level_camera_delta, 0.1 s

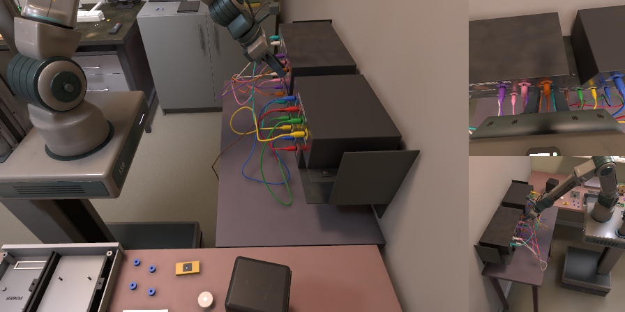R 114 402 749, 64 77 -1, 0 0 -100, 26. Base. Camera 1427, -3 70 71, 100 4 0

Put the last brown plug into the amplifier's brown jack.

R473477500 B500500500
